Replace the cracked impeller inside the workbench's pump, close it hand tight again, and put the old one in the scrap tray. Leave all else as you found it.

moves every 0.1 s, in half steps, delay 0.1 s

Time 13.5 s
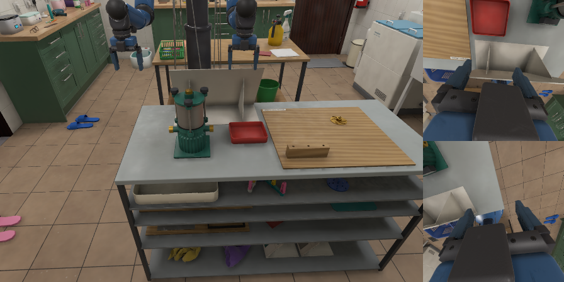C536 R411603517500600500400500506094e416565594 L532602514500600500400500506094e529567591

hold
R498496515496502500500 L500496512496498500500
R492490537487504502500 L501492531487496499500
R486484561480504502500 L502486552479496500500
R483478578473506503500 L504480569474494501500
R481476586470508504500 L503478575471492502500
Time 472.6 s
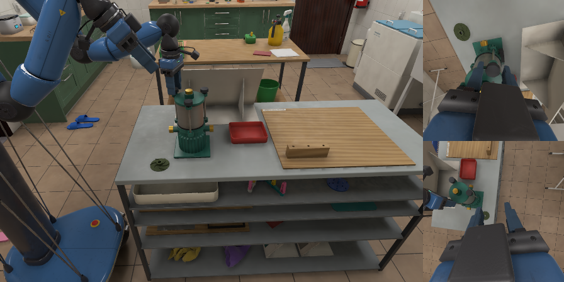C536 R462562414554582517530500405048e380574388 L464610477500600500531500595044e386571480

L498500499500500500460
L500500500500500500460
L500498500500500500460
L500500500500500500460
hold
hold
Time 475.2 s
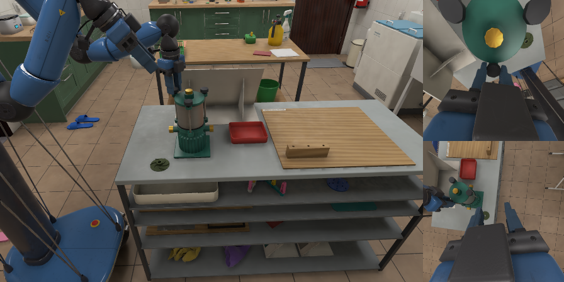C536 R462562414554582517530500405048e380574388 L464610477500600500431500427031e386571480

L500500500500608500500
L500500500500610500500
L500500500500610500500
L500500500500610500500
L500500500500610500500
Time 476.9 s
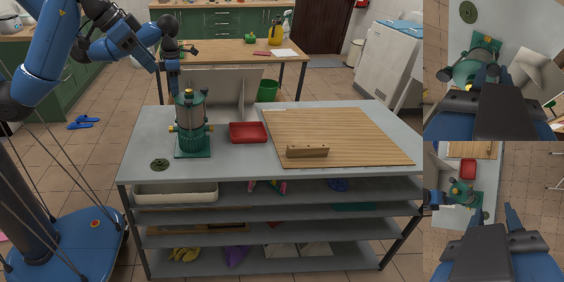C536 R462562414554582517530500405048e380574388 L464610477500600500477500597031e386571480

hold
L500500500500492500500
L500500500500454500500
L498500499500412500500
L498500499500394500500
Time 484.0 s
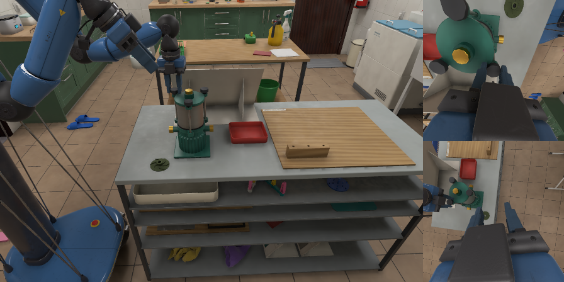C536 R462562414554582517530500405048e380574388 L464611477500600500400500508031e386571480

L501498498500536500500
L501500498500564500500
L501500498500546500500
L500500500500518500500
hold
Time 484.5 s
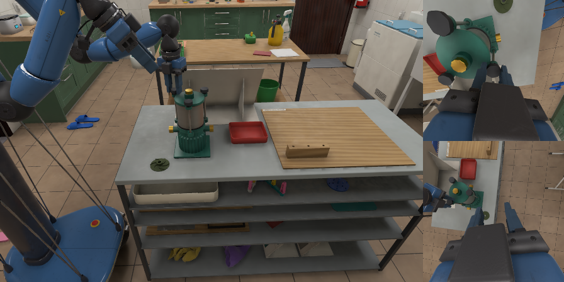C536 R462562414554582517530500405048e380574388 L464611477500600501407500537031e386571480

hold
L502500501500534500500
L502500501500562500500
L500500500498546499500
hold
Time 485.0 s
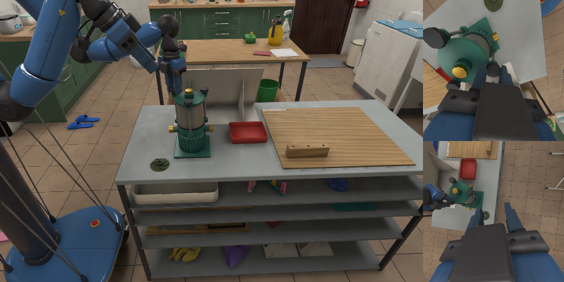C536 R462562414554582517530500405048e380574388 L464611477500600500420500560030e386571480

hold
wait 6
L498500499500504500514
hold
hold
hold
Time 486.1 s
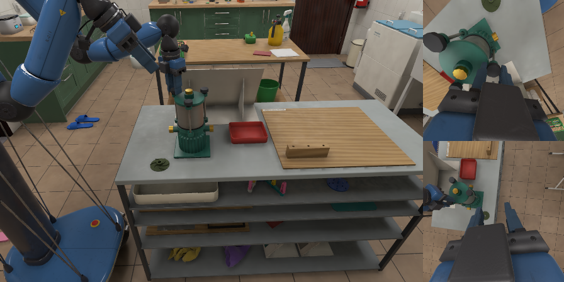C536 R462562414554582517530500405048e380574388 L464611477500600500422500563030e386571480

hold
L500500500
L500500500500500500500
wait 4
L500498500
hold
hold
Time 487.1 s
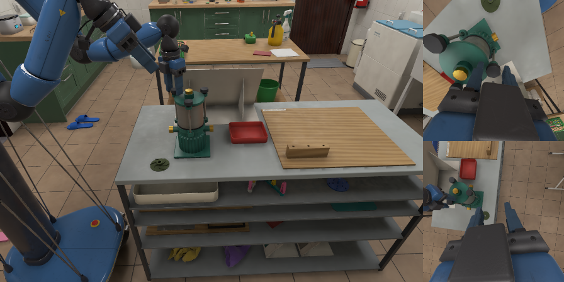C536 R462562414554582517530500405048e380574388 L464611477500600500423500564044e386571480

hold
L502478501500500493500
L504458500499500486500
L505460499500496488500
L509472501500492493500
L520476502499482497500
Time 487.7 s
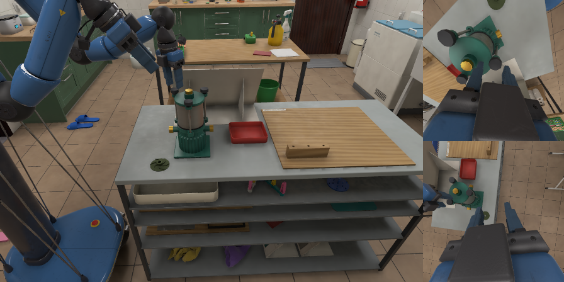C536 R462562414554582517530500405048e380574388 L465604477508600500422506562044e385572480

L531480502499466502500
L555480501497444505500
L572482502496424507500
L581494503498414508500
L581512503498416508500
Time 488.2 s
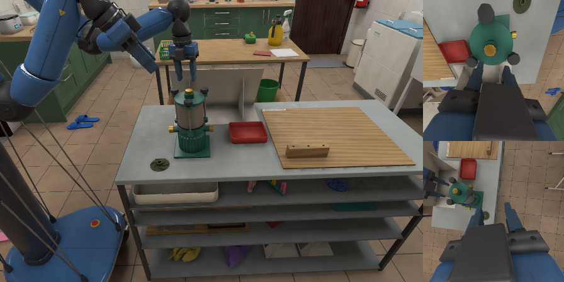C536 R462562414554582517530500405048e380574388 L477599477505600501403505525044e397563480

L567520504497428505500
L549520503498444503500
L524512502499470502500
L506502501
L500498500499500497500
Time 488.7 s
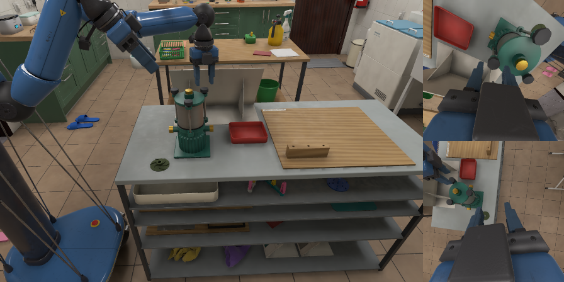C536 R462562414554582517530500405048e380574388 L493603478499600500406499467044e413545480

hold
L498500499
hold
hold
hold
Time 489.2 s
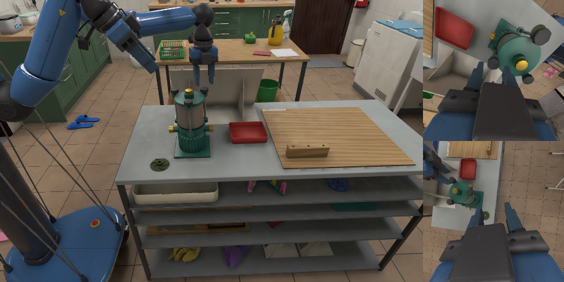C536 R462562414554582517530500405048e380574388 L493603478500600500406500467044e413546480

L498518499
L498536499
L500536500
L500526500
L500514500
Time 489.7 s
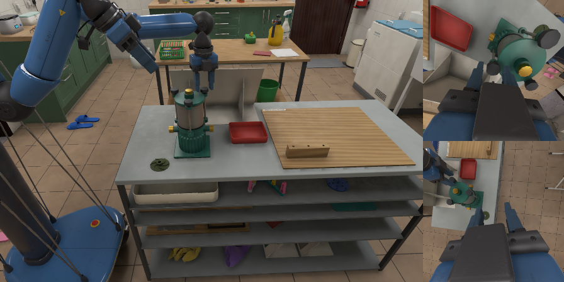C536 R462562414554582517530500405048e380574388 L493609478500600500406500467044e413545480

hold
hold
hold
L500498500500500500460
L500500500500500500460
L500500500500500500460
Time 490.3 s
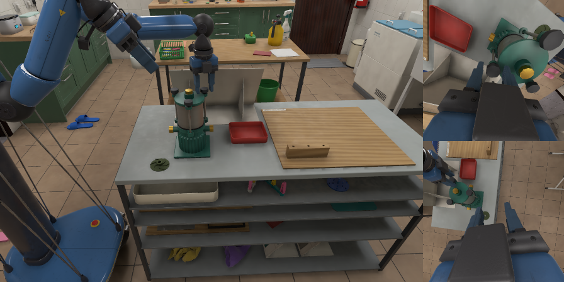C536 R462562414554582517530500405048e380574388 L493611478500600500406500467042e413545480

L500500500500500500466
hold
hold
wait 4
L500498500500532500500
L500498500500560500500
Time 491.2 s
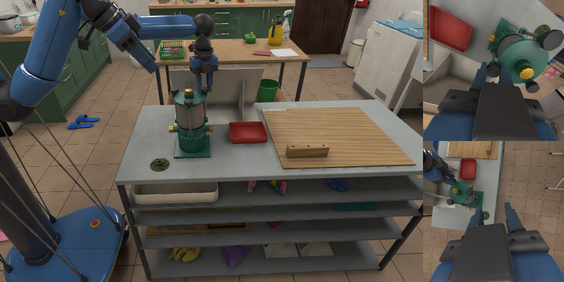C536 R462562414554582517530500405048e380574388 L492611478500600500405500470030e413545480

L500498500500546500500
L500498500500520500500
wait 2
L500498500500504500515
L500498500500504500513
hold
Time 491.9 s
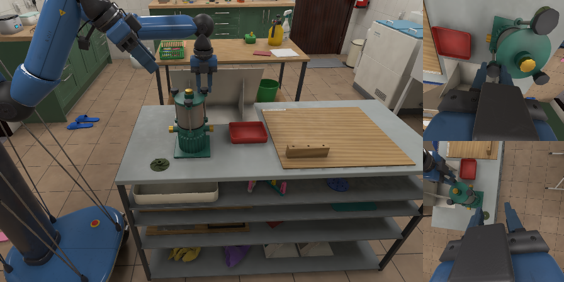C536 R462562414554582517530500405048e380574388 L492611478500600500400500494030e413545480

hold
hold
hold
hold
hold
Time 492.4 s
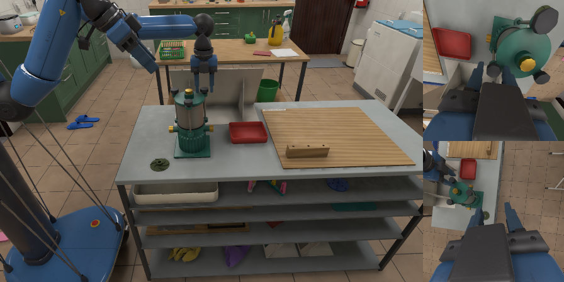C536 R462562414554582517530500405048e380574388 L493610478500600500400500496043e413545480

L500480500
L497462501
L496464500
L491474499500498500500
L482482499501496498500
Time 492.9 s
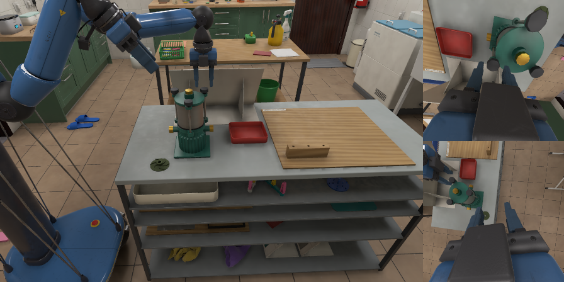C536 R462562414554582517530500405048e380574388 L492604478500600500400500496043e412546480

L473486498499492497500
L453484498499486495500
L432484498499482495500
L414498497500476493500
L411508498498474492500
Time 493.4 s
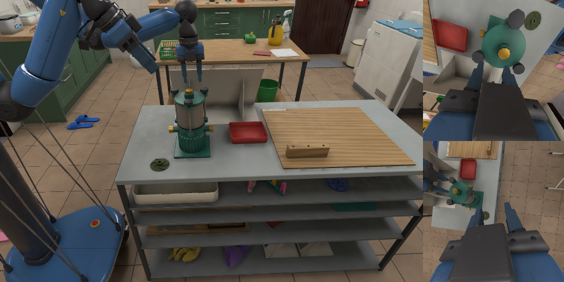C536 R462562414554582517530500405048e380574388 L480600477505600500401505483043e401559480

L425516498499478495500
L445516499498484496500
L471510497498490499500
L491504499500496500500
hold
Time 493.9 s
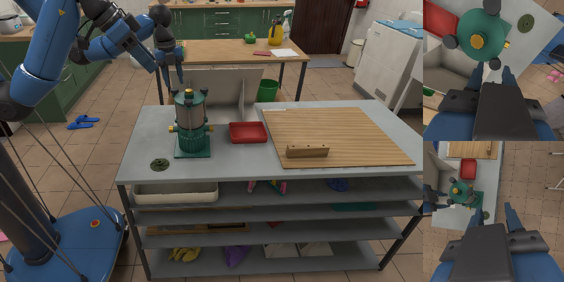C536 R462562414554582517530500405048e380574388 L464603477510599499406509468043e384572480

hold
hold
hold
L498504499501500510500
L498510499502500517500
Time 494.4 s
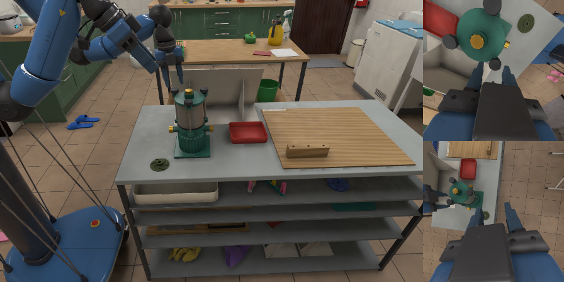C536 R462562414554582517530500405048e380574388 L464603477509600500406508468043e384572480

L498520499501500514500
L498530499500500507500
L497530501
L497524501
hold
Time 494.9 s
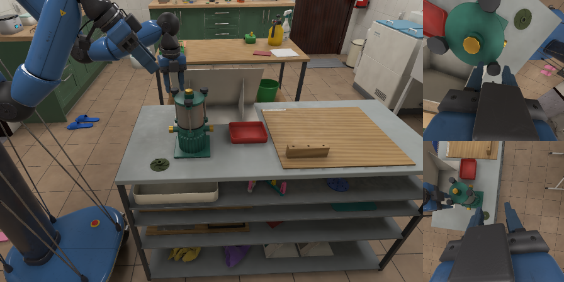C536 R462562414554582517530500405048e380574388 L464610477500600500405500468043e387570480

L498502499
L500500500
hold
hold
hold
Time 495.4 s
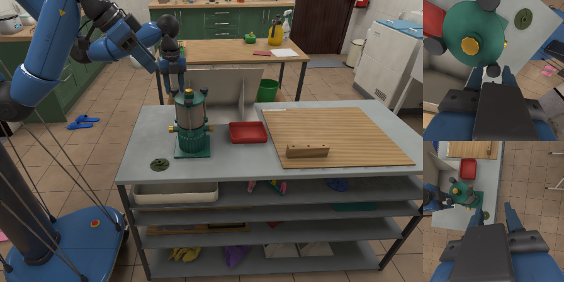C536 R462562414554582517530500405048e380574388 L464611477500600500405500468043e386571480

L498498499499500502460
L498498499499500502460
L500500500500500500460
hold
L500500500500500500465
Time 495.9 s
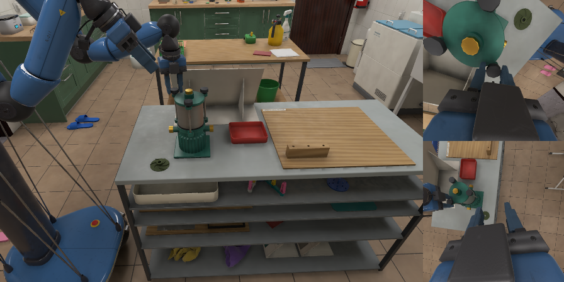C536 R462562414554582517530500405048e380574388 L464611477500600500405500468031e387571480

hold
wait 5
L500500500500534500500
L500500500500562500500
L502500501500548500500
L502500501500520500500
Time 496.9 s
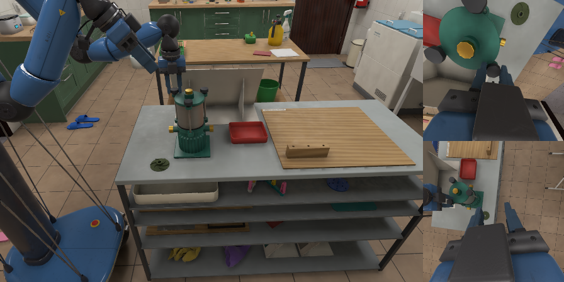C536 R462562414554582517530500405048e380574388 L464611477500600500401500489031e386571480

hold
hold
L502500501500534500500
L502500501500562500500
L502500501498546499500
